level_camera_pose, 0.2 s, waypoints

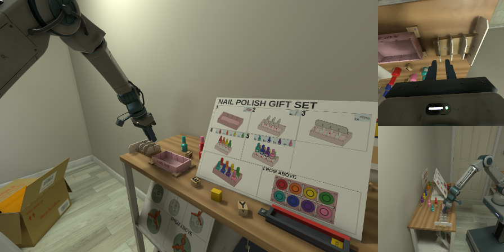R -184 255 740, 25 93 27, -72 -1 70, 21. Base. Camera 341, -2 27 96, 100 6 0
R454564435525593527428499570021 B500500500

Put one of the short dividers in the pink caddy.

R454565435525593527428499569021
